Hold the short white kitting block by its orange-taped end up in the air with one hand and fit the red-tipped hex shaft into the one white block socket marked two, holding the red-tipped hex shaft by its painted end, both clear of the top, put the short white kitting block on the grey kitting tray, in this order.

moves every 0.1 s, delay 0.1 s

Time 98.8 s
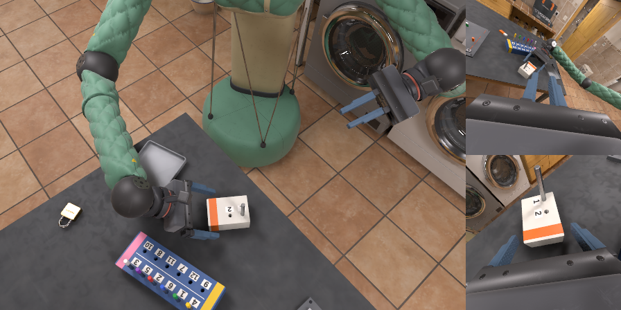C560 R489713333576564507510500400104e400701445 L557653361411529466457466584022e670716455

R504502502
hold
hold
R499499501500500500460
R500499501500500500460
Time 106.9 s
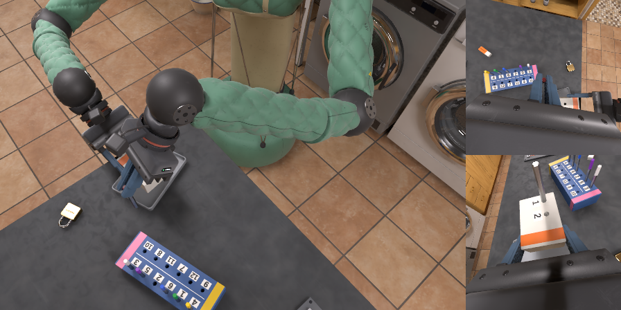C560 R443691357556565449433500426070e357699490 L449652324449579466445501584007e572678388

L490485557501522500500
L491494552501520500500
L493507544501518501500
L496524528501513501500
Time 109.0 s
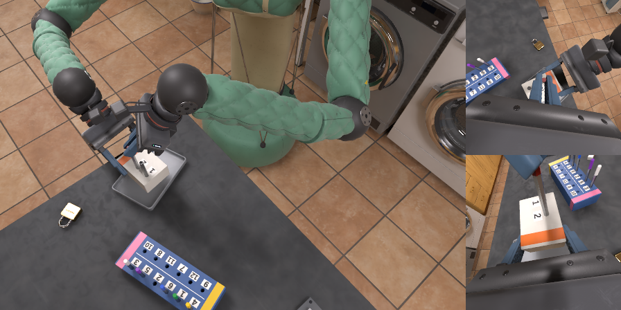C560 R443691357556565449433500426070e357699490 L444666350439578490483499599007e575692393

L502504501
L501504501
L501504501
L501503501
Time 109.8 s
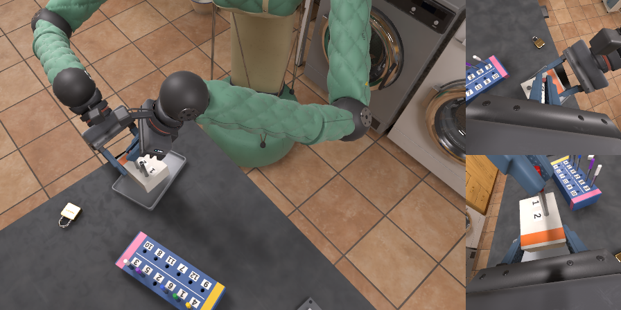C560 R443691357556565449433500426070e357699490 L444671350439578490483499599007e577695394

L501504501
L501504501
L501504501
hold
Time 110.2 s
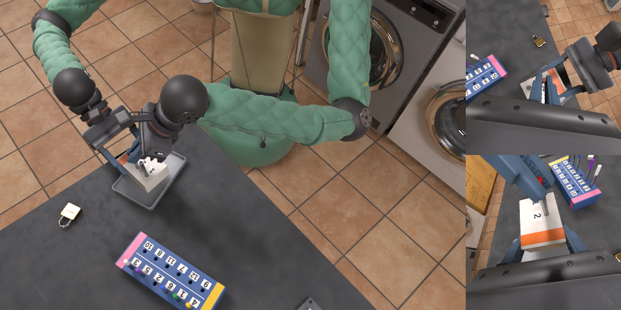C560 R443691357556565449433500426070e357699490 L444673350439579490483499599007e577696395

L502500501
hold
hold
L501500501500500500510
L501500501500500500507
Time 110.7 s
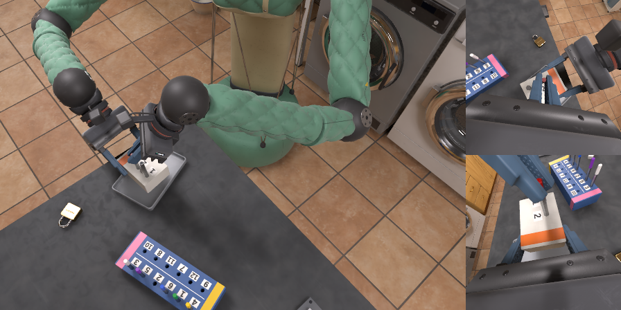C560 R443691357556565449433500426070e357699490 L444673350439578490483499599007e577696395

hold
L501499501
L501497501e494502502
L504493502
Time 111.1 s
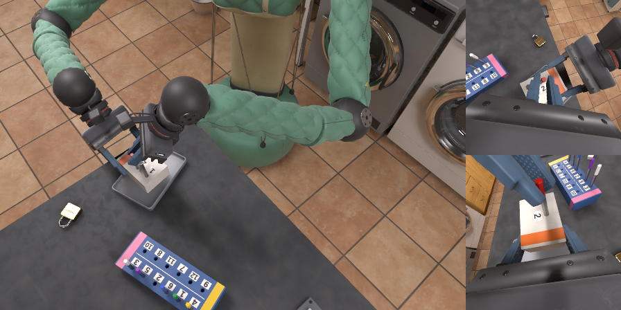C560 R443691357556565449432500426070e357699490 L444674350439578490483499599014e577696395

L508487503
L516475503
L522467504
R501500503499498500500 L527464505
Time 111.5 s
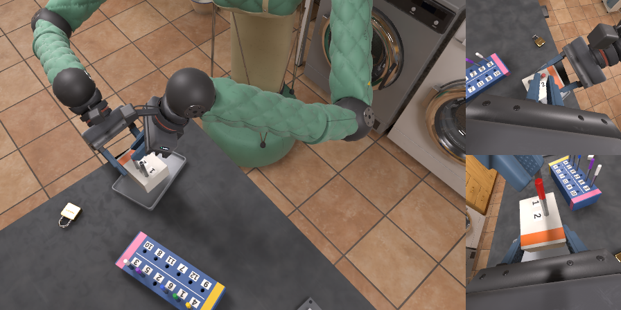C560 R443691357556565449433500426070e357699490 L448667351439578490483499599014e579695395

R500504506499495500500 L527466506e510490495
R498512511499490499500 L523474504
R497520514500487499500 L515485503
R497531515500487500500 L508492502
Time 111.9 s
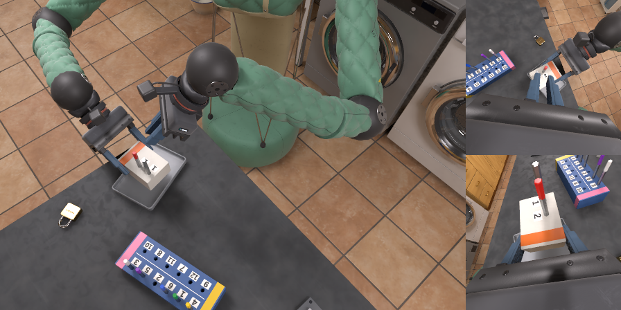C560 R442695360561564454440500420070e356699492 L458656352439578490483499599014e584690392

R498538514500488500500
R499534508
R500525503
R501516501
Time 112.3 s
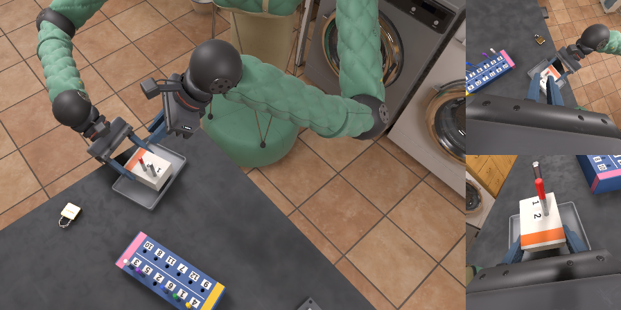C560 R441710364567564463451500413070e356704497 L459655353439578490483499599014e585689392

R501510502500499500500
R501504501
hold
hold
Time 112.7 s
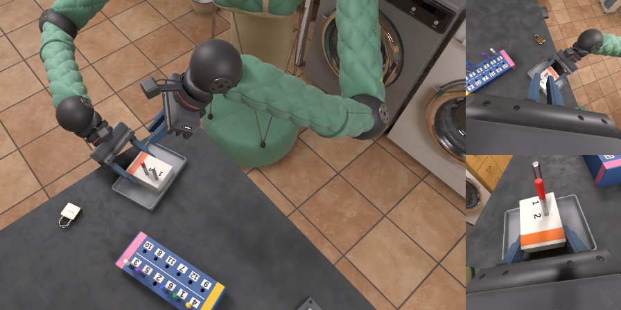C560 R441714364567564463452500412070e357706498 L459655353439578490483499599014e585689392

R501498501
hold
hold
hold
hold
hold
hold
hold
R501498501500500500514
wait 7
R501498501
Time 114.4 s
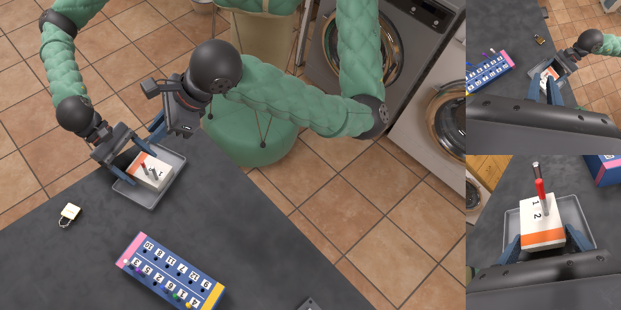C560 R441714364567564463452500412084e357706498 L459655353439578490483499599014e585689392

R498494502
R494489504
R487480508
R482472512
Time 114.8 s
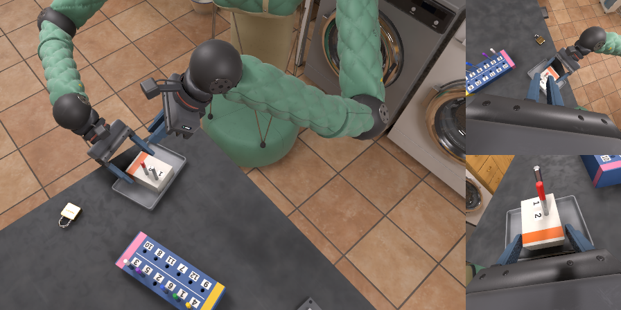C560 R439711365567564463452500412084e356705499 L459655353439578490483499599014e585689392

R478464514
R478461514
R479462512
R483467510
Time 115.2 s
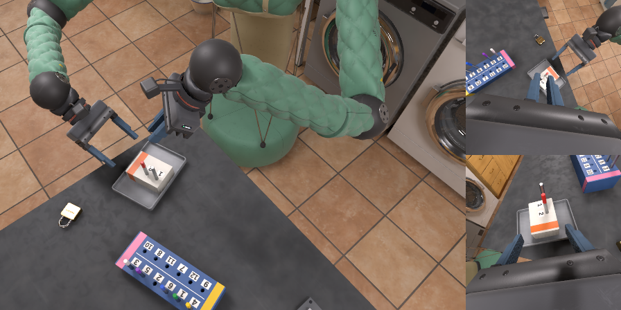C560 R430697370567564463452500412084e350698503 L459655353439578490483499599014e585689392

R489474507
R494484505
hold
R501497501
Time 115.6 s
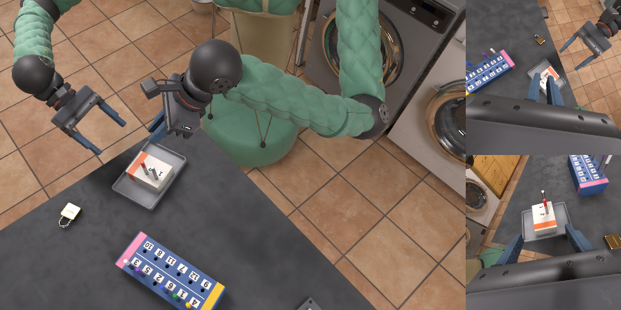C560 R425689373567564463452500412084e347692505 L459655353439578490483499599014e585689392

hold
hold
R501498501
hold
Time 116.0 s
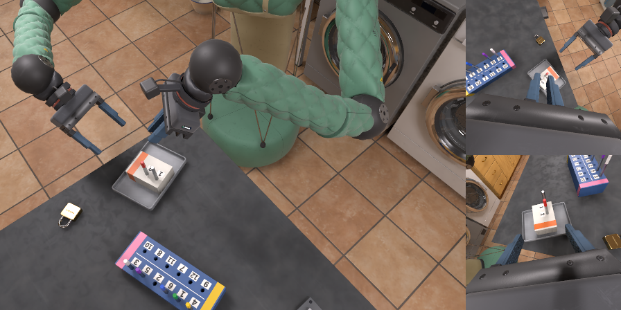C560 R426689373567564463452500412084e346692505 L459655353439578490483499599014e585689392

hold
hold
hold
hold
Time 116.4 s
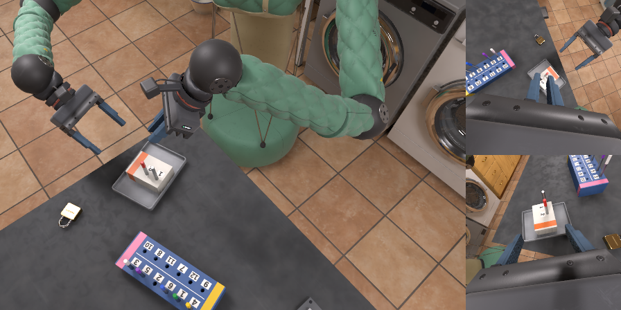C560 R425689373567564463452500412084e346692506 L459655353439578490483499599014e585689392

done
